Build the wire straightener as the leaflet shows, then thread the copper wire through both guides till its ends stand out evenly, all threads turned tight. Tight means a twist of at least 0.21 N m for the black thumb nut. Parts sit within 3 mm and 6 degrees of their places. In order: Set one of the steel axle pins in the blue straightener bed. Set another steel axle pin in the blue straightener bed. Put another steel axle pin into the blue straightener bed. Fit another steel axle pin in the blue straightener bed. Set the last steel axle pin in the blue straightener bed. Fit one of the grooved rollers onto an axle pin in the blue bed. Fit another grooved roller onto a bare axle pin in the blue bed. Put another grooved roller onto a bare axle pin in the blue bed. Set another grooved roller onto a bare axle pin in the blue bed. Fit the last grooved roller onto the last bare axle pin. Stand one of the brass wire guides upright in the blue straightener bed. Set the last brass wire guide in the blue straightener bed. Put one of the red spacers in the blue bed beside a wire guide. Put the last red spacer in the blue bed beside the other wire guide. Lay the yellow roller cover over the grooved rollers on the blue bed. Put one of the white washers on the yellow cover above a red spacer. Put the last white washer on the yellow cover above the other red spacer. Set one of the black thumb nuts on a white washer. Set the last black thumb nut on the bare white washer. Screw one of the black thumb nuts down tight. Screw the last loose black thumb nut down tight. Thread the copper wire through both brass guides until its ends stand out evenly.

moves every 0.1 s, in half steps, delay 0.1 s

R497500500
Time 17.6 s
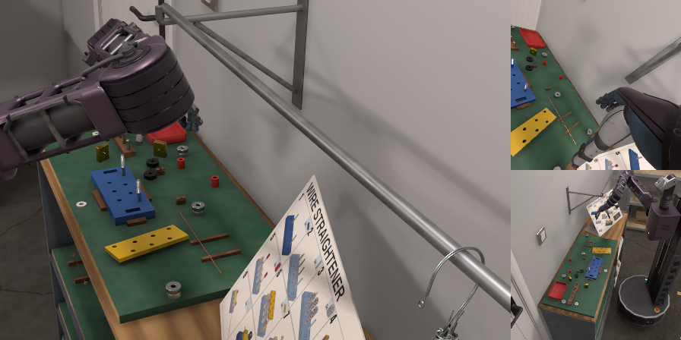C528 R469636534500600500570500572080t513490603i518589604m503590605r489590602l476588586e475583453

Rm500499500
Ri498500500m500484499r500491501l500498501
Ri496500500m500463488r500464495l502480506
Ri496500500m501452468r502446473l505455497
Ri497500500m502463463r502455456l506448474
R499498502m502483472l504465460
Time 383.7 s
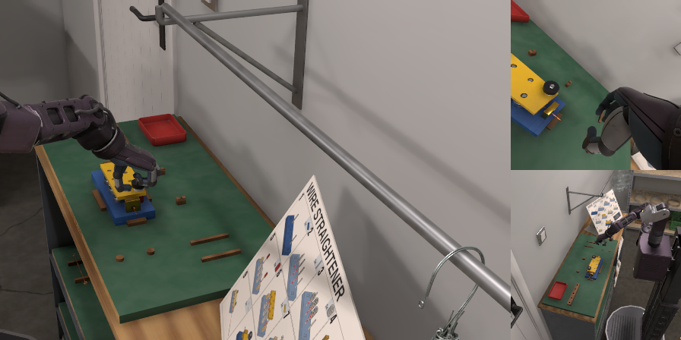C528 R453680559500600501591500542013t514522590i515558592m505536562r492533556l482533550e406614490

hold
hold
hold
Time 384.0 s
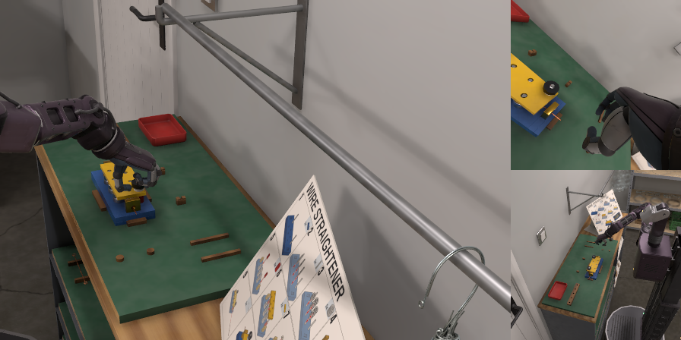C528 R453680559500600501591500542013t514522590i515558592m505536562r492533556l482533550e406614490

done
